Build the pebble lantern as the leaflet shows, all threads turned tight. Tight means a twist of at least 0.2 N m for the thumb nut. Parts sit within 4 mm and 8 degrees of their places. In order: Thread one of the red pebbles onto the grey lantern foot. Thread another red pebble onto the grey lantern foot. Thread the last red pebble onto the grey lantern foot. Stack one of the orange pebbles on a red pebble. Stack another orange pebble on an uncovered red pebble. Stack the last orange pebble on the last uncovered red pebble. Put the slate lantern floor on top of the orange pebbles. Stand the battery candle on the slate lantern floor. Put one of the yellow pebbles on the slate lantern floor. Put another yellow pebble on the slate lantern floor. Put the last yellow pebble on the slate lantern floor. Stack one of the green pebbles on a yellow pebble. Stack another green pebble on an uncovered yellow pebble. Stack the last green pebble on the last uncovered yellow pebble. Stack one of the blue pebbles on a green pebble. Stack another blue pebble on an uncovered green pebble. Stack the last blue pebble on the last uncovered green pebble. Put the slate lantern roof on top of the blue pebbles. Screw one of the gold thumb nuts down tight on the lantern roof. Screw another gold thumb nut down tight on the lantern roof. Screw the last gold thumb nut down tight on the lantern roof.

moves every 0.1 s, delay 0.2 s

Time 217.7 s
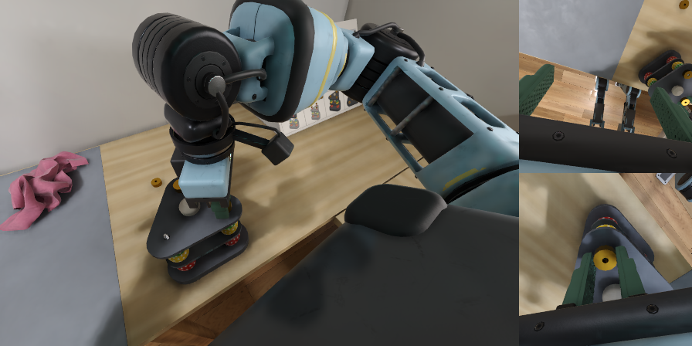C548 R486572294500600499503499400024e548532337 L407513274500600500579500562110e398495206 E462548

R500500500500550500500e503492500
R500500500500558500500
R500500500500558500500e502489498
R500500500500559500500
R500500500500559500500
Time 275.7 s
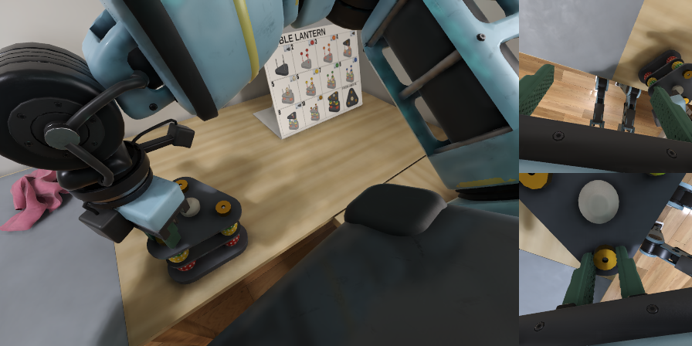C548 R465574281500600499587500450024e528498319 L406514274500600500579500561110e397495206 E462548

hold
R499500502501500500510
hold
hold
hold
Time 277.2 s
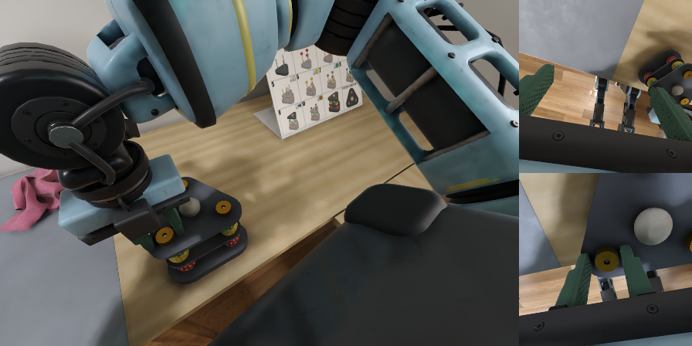C548 R464574281500600499572501570034e527511325 L406515274500600500579500562110e397495206 E462548

R500501500500444500500
R500500500500443500500
R500499500500443500500
R500500500500443500500e498509502
R500501500500443500500
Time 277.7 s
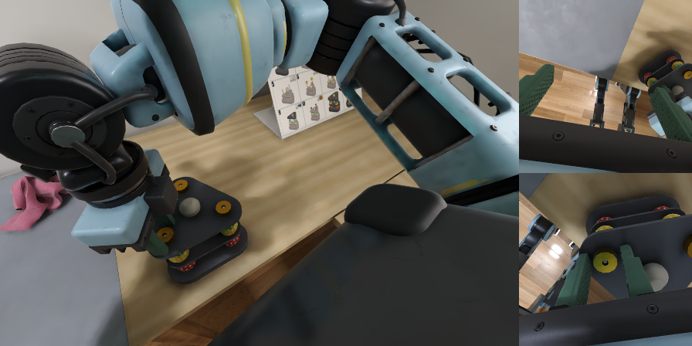C548 R464574281500600499472501596034e526518327 L406514274500600500579500562110e397495206 E462548

R501500499500443500500
R500500499499443500500
R500500500500443500500e497510501
R500500500500443500500
R500500500500444500500
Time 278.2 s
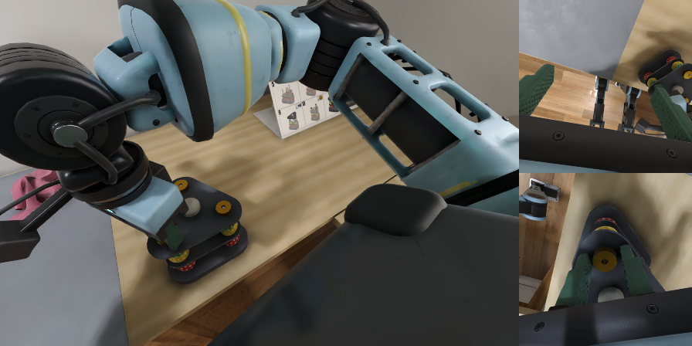C548 R464574281500600499402500520034e525524329 L406514274500600500579500561110e397495206 E462548

R500500500500444500500e498509501
R500500500500444500500
R500500500500443500500
R500501500500443500500e498506500
R500500500500447500500
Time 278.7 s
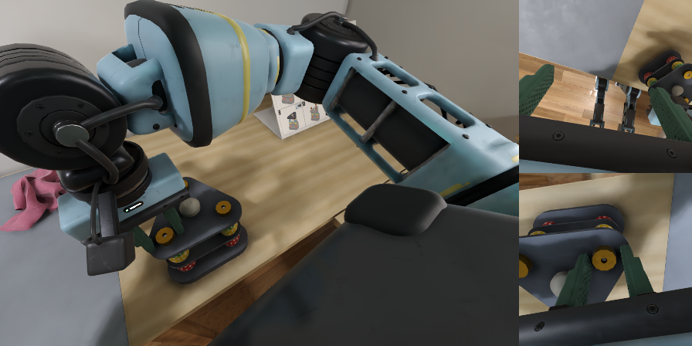C548 R465574281500600499436499423034e524530329 L406515274500600500579500561110e397495206 E462548

R500500500500468500500
R500500500500488500500
hold
hold
R500500500500500500466
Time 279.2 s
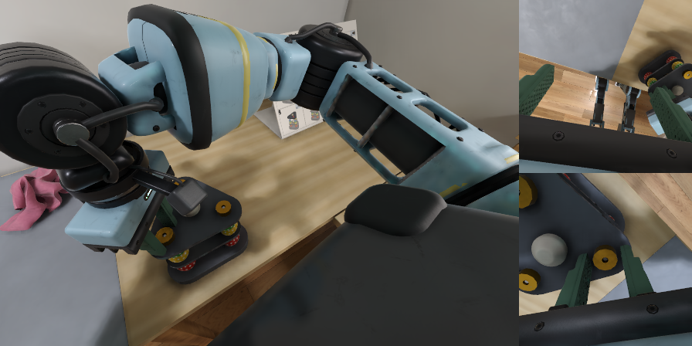C548 R465574281500600499494499400034e524531329 L406514274500600500579500562110e397495206 E462548

hold
hold
hold
R500500500500504500500
R500500500500524500500
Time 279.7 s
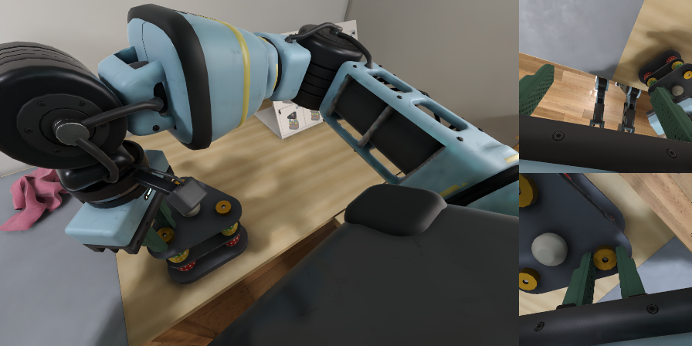C548 R465574281500600499494499400024e524531329 L406514274500600500579500561110e397495206 E462548

R500500500500544500500
R500500499500553500500e502492500
R500500499500555500500
R500500499500554500500e502490499
R500500499500555500500
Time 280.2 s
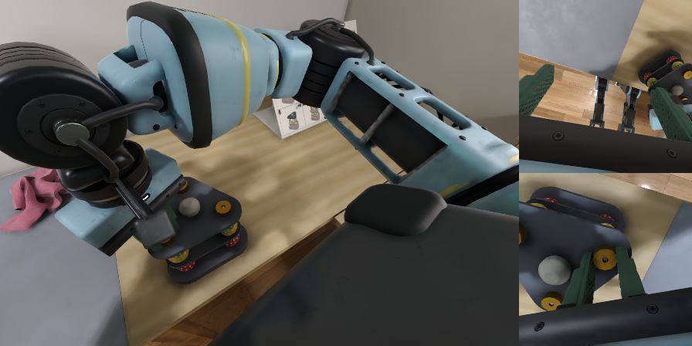C548 R465574281500600499442499419024e524529329 L406514274500600500579500561110e397495206 E462548

R499500499500555500500
R499500499500555500500e501489498
R499500499500555500500
R498500499500554500500
R498500499500554500500e501488497
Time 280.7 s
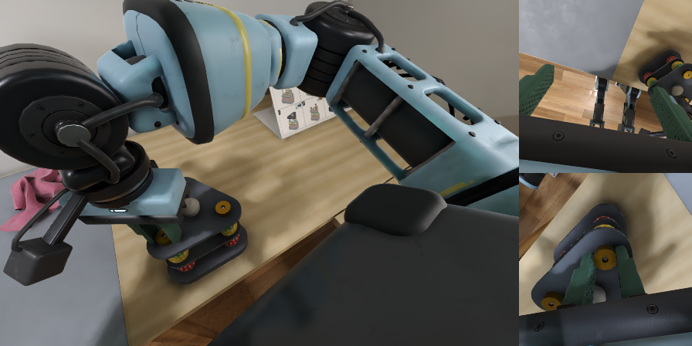C548 R465575282500600500402500520024e525523329 L406515274500600500579500561110e397495206 E462548

R498500499500554500500
R498500499500554500500
R497500499500555500500e502487497
R497500500500555501500
R497501500500555501500
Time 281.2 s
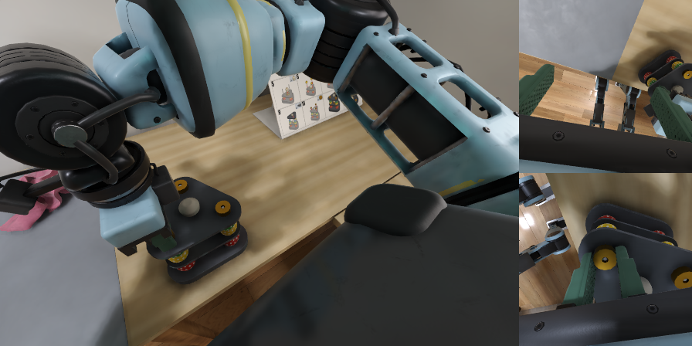C548 R465574281501600499467501595024e526517327 L406514274500600500579500562110e397495206 E462548

R497501500500555501500
R497501501501555500500e501484494
R497501501501555500500
R497501501501555501500
R498500502501556501500
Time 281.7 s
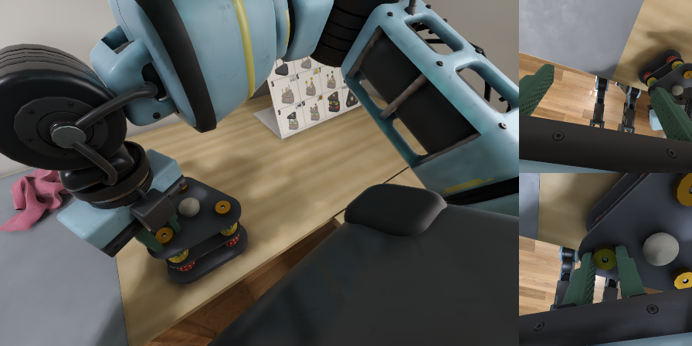C548 R465574281501600499565500576024e527510325 L406514274500600500579500561110e397495206 E462548

R498500502500552500500e501484492
R498500501500533500500
R499500501501513500500
hold
hold
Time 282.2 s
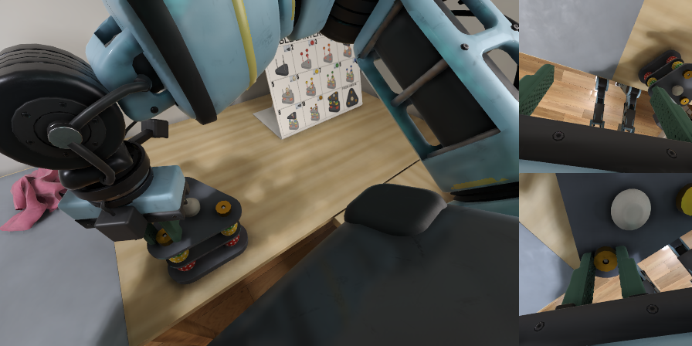C548 R465574281500600499600500508025e528504322 L406515274500600500579500562110e397495206 E462548

R499500500500522501500
R499500500500539501500
R498500500500529500500
R498500500
hold
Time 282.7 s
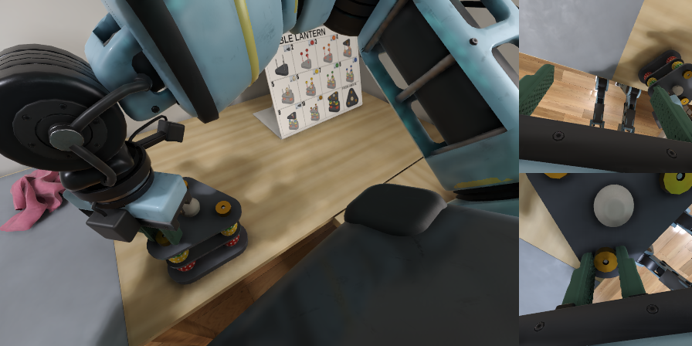C548 R465574281500600499596500472025e528501321 L406515274500600500579500562110e397495206 E462548

hold
R498500500500502500514
hold
hold
hold
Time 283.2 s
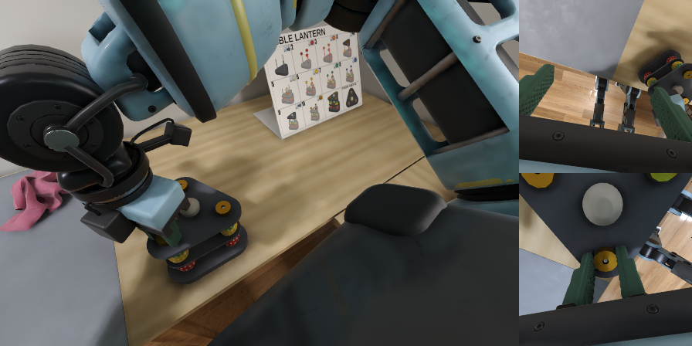C548 R464574281500600499595499468038e528501320 L406515274500600500579500562110e397495206 E462548

R502496501
R503487501
R511480502
R524477505e526500511
R537476508e537507518
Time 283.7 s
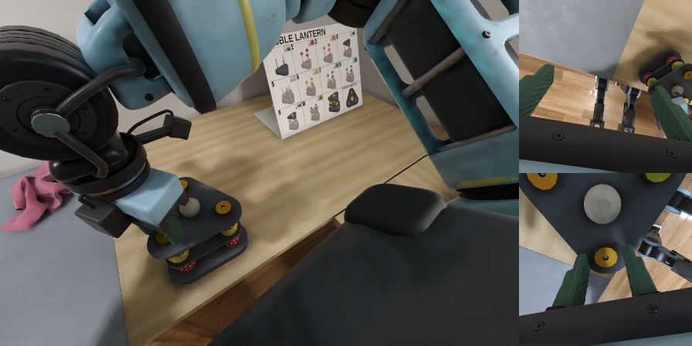C548 R467569282500600499594500467038e531499321 L406515274500600500579500562110e397495206 E462548

R547477511e546510519
R553478512e551515519
R554478512e552514514
R551479512
R544482510
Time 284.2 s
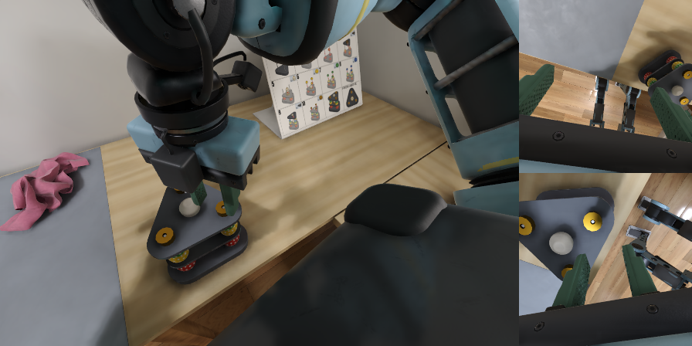C548 R492557287500600500594500467038e556505330 L406514274500600500579500562110e397495206 E462548

R535486507
R524490505
R514494503
hold
hold
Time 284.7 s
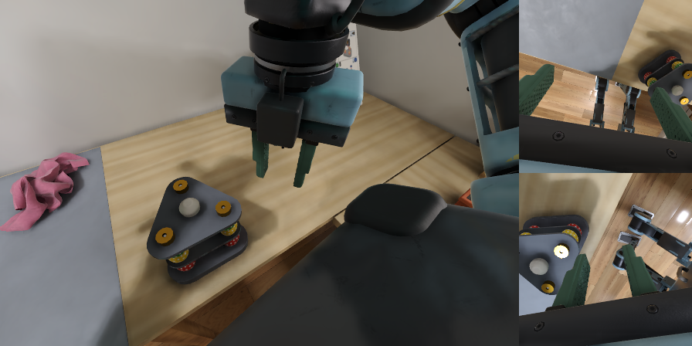C548 R509550291500600500594500467038e575507329 L406514274500600500579500562110e397495206 E462548

hold
hold
hold
hold
hold
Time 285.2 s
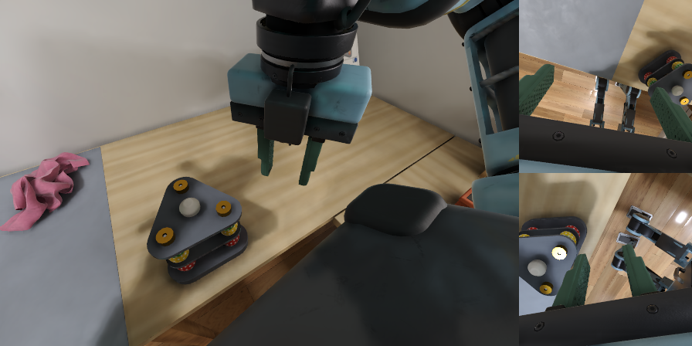C548 R509550291500600500594500467038e575507329 L406514274500600500579500562110e397495206 E462548

hold
hold
hold
hold
hold
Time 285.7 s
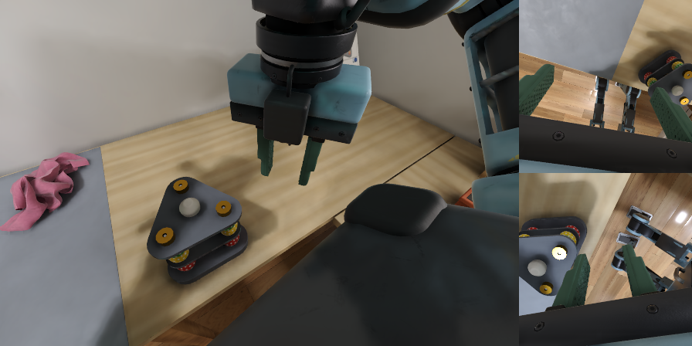C548 R509550291500600500594500467038e575507329 L406514274500600500579500562110e397495206 E462548

done
